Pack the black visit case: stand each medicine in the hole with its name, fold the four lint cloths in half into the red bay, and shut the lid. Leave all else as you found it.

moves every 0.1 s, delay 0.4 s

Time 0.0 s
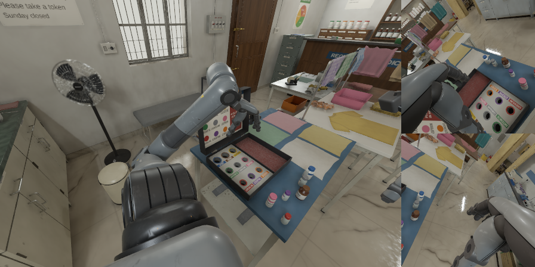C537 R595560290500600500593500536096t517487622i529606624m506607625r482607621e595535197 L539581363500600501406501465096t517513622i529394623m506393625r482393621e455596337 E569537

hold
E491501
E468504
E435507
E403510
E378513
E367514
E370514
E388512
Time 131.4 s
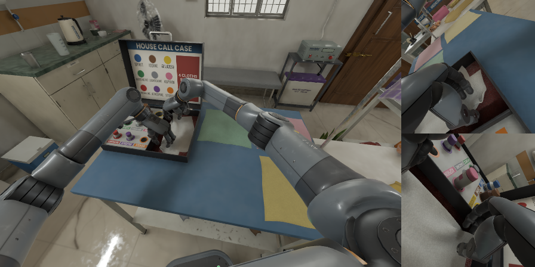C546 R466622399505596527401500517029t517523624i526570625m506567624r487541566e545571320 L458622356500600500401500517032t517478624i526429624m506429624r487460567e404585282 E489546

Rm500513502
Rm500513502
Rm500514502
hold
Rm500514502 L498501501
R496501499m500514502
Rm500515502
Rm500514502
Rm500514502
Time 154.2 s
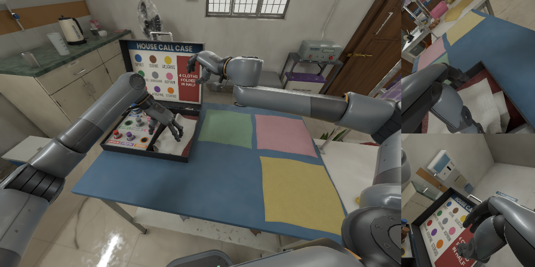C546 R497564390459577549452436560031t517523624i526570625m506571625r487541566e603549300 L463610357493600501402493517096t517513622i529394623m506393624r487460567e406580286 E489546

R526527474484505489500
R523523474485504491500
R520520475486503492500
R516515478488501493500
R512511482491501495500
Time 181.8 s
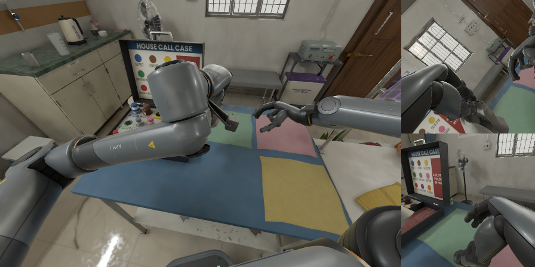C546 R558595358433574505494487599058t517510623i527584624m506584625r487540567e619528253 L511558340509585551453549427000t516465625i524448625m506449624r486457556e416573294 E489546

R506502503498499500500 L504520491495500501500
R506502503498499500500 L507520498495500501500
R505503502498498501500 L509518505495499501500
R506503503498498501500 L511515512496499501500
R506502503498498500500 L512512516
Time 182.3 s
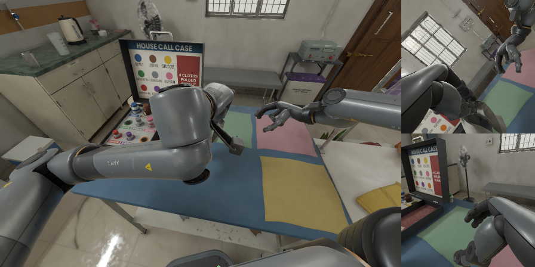C546 R561596359432573500491491599058t517510623i527584624m506584625r487540567e619529256 L512566331508589545452543423000t516465625i524448625m506449624r486457556e416575293 E489546

R506502503498499500500 L512510517498500500500
R506502503498499500500 L512509517498499499500
R505502502498498501500 L512510517
R505502503 L512510518499499500500
R506503503498498500500 L512510518498499500500
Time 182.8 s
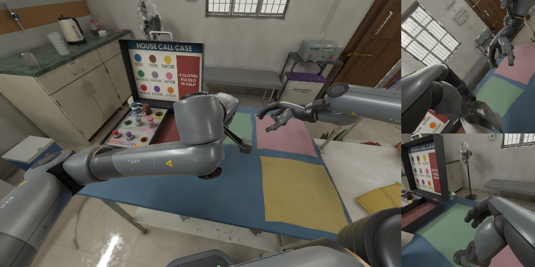C546 R564597360431573496487494599058t517510623i527584624m506584625r487540567e619530258 L518575336506592538452536420000t516465625i524448625m506449624r486457556e420578293 E489546

R506503503498498500500 L512509517498500500500
R506502502498499501500 L511509517498500500500e510496504
R505502502498499501500 L511509516e509497503
R504502502499499500500 L509507513499499499500e508498502
R503501501499499500500 L506505508
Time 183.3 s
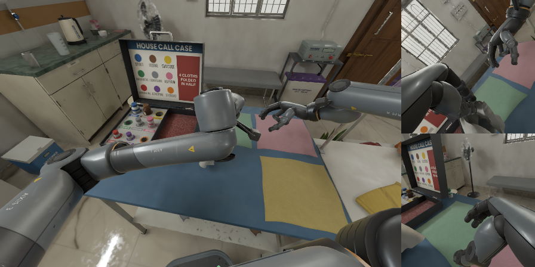C546 R567598362431572491484498599058t517510623i527584624m506584625r487540567e619530262 L525580346505594535454533418000t516465625i524448625m506449624r486457556e426578295 E489546

L502502504
R500500500 L500500501
hold
hold
hold
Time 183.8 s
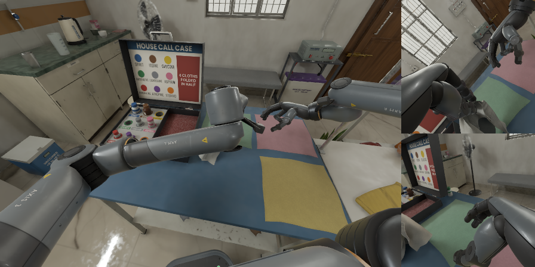C546 R569599363430571488482500598058t517510623i527584624m506584625r487540567e618530265 L530584352505594533454531417000t516465625i524448625m506449624r486457556e431576297 E489546

hold
hold
hold
hold
hold
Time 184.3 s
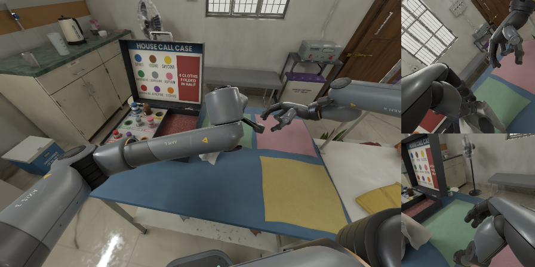C546 R569599363430571488482500598058t517510623i527584624m506584625r487540567e618530265 L530584353506594533454532417000t516465625i524448625m506449624r486457556e431577297 E489546

hold
hold
R500502497500503501500 L504499500500497499500
R501505493500507503500 L508499501500493498500
R503507491500510505500 L513499502500490497500e516492505
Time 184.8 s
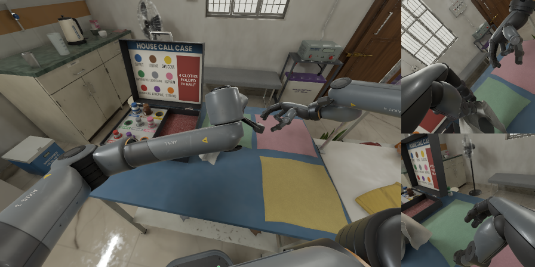C546 R569599363430571488482500598058t517510623i527584624m506584625r487540567e618530265 L530584353506594533454532417000t516465625i524448625m506449624r486457556e431577297 E489546

R504508490501512506500 L515498503499488496500e517486507
R503510489501512506500 L515498503499488496500e521490505
R502509489500512506500 L515498503500487496500e524495502
R502509489500513506500 L515498503500487495500
R502510488500513506500 L515498503500487495500
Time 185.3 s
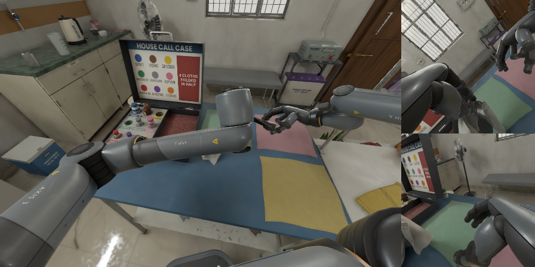C546 R570602360426567496494499600059t517510623i527584624m506584625r487540567e619530261 L534584353505594533466533412000t516465625i524448625m506449624r486457556e436575298 E489546

R502509488501512506500 L515498503499487496500
R502509489501512506500 L515498502499488496500e524490500
R502507492500509504500 L511499502500491497500e516488501
R500504494500506503500 L507499502500494498500e509489501
R499502497 L503499501
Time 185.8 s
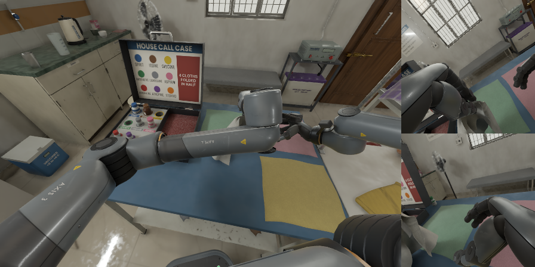C546 R571607355420558516518499598059t517510623i527584624m506584625r487540567e621534250 L542583355506594533492533406000t516465625i524448625m506449624r486457556e449572299 E489546

hold
hold
hold
hold
hold
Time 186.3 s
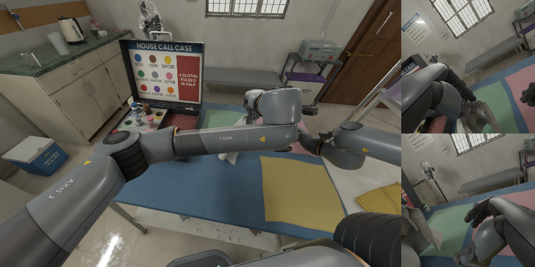C546 R572609352419553526531500595059t517510623i527584624m506584625r487540567e621539243 L547582356506594532505532405000t516465625i524448625m506449624r486457556e458567299 E489546

hold
hold
hold
hold
hold
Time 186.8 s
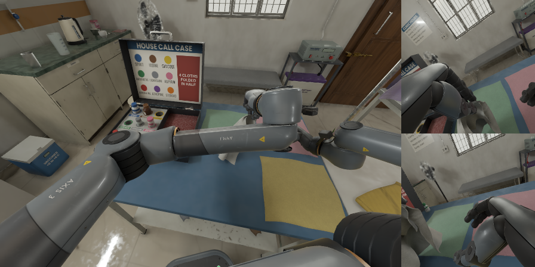C546 R572609352419553526530500595059t517510623i527584624m506584625r487540567e621539243 L547582356506594532504532405000t516465625i524448625m506449624r486457556e458567299 E489546

R496501498500502500500t500503500i500497500m500498500
R493502497500503500500t500509500i499492500m500492500
R489502496500504501500t500513500i499488500m500488500
R487502495500505501500t500501500i500499500m500498500
R486503494501505501500t500505500i500498500m500498500r500500499
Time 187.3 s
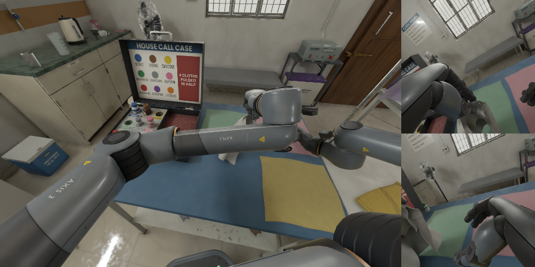C546 R572609352419553526531500595058t517510623i527584624m506584625r487540567e621539243 L547582356506594532504532405000t516465625i524448625m506449624r486457556e458567299 E489546

R485503494501505501500t500499500i500498500m500497500r500501500e500499501
R485503495501506501500t500503500i500495500e500493507
R485503496500506502500t500504500i500495500m500496500e500492511
R485502498500505502500t500505499i500498499m500498499r500500499e500493514
R485503500501505501500t500501500i500499500m500499500r500499500e500493519
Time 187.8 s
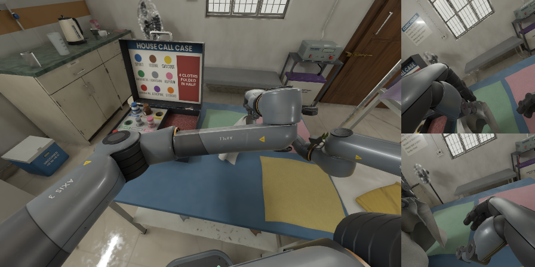C546 R565611350421551534539500592042t517519624i526576625m506576625r487540567e621539242 L547582356506594532504532405000t516465625i524448625m506449624r486457556e458567299 E489546

R485503503501505501500t500502500i500499500m500498500e499492525
R486502505501504502500t501506499i500496500m500496499r500500498e497492529
R487502507501504502500t500501500i500500501m500499500r500501500e496492530
R489502509t500498500i500501500m500501500r500500501e495494529
R491502511500502500500r500500501
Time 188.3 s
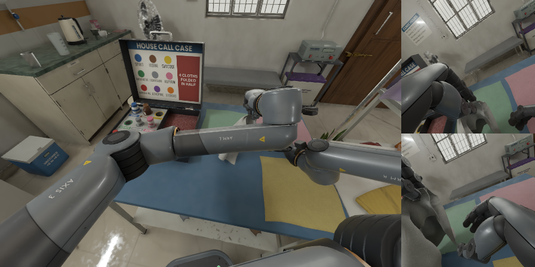C546 R557613349424549542548500588032t517523623i526571624m506571624r487540567e621536249 L547582356506594532504532405000t516465625i524448625m506449624r486457556e458567299 E489546

R493500512500501500500
R495500510
R498500506
R499500503
hold
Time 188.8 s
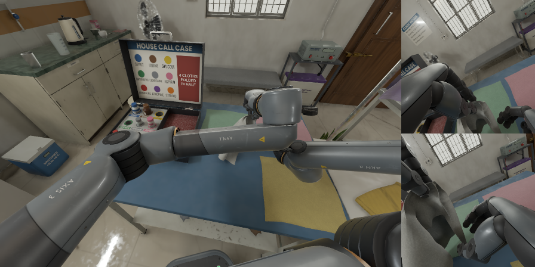C546 R551614354425547547553500585032t517523623i526571624m506570624r487540567e619532264 L547583356506594532504532405000t516465625i524448625m506449624r486457556e458567299 E489546

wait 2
Rt500505500i500496500m500496500
R499500499
R499500498i500496500m500496500
Rt500503500i500496500m500496500
Rt500503500i500496500m500496500
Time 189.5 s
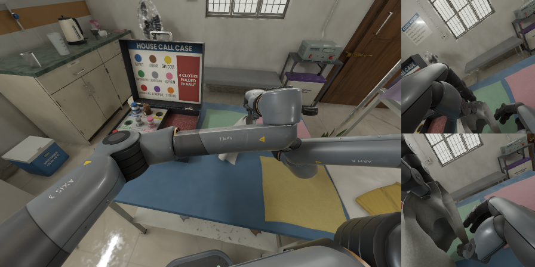C546 R550614357425547547553500585032t517523623i526571624m506570624r487540567e618532269 L547583356506594532504532405000t516465625i524448625m506449624r486457556e458567299 E489546

R499500499i500496500m500496500
Rt500503500i500496500m500496500
R499499498t500503500i500496500m500496500
Rt500503500i500496500m500495500
R499500499t500503500i500496500m500495500
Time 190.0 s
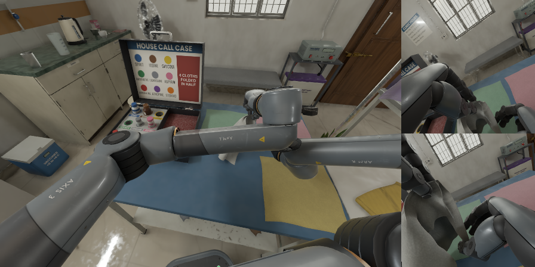C546 R550614356425547547553500585020t517528623i525565624m506564624r487540567e618532269 L547583356506594532504532405000t516465625i524448625m506449624r486457556e458567299 E489546

R499500499t500503500i500496500m500495500
Rt500503500i500496500m500495500
R500500499t500504500i500495500m500495500
Ri500495500m500495500
R499500499t500504500i500495500m500495500
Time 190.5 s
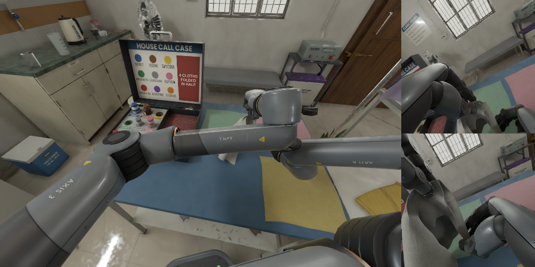C546 R549614356425547547553500585009t517533623i525559624m506557624r487540567e618532268 L547583356506594532504532405000t516465625i524448625m506449624r486457556e458567299 E489546

Rt500505500i499494499m500496500
Rt500506500
Rt500505499i500496499m500497499
Rt501512496i499493498m500493497r500500498
Rt502519493i499490496m500490495r500500497
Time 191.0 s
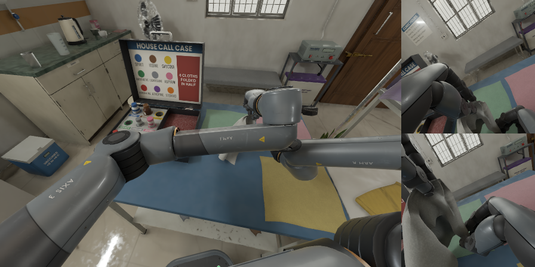C546 R549614355425547547553500585000t517535624i524553625m506551625r487540567e618532268 L547583356506594532504532405000t516465625i524448625m506449624r486457556e458567299 E489546

Rt502521493i499489496m500490495r500500497
Rr500500497
Rt503520493r500500497
Rt503520493r500500497
Rr500500497
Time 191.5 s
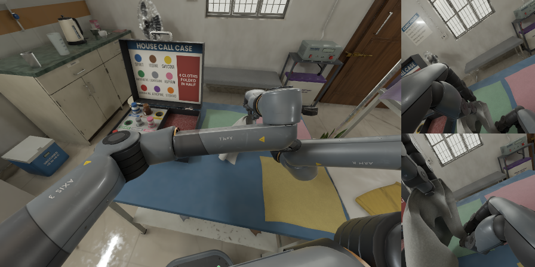C546 R549614355425547547553500585000t516535624i524551625m506548625r487541565e618532268 L547583356506594532504532405000t516465625i524448625m506449624r486457556e458567299 E489546

hold
Rr500501497
Re503503498
hold
R501501499r500501499
